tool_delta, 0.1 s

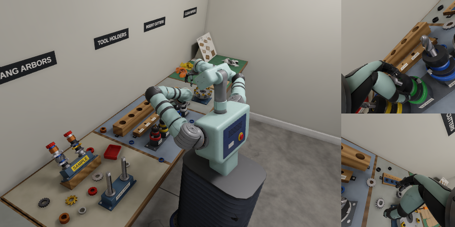R 183 767 1613, 0 100 0, -44 0 90, 58, tips 13 4 104, 20 74 106, 5 74 105. L 50 871 1346, 0 100 0, 92 0 -40, 46, tips 13 -10 105, 20 -69 105, 6 -69 106. Base. Camera 1002, 3 55 84, 100 -6 0

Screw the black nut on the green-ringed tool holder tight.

R500500500500500500499t499500500i500500500m500500501 L500500501500500538482t500481497i499510499m500511497 B500500500
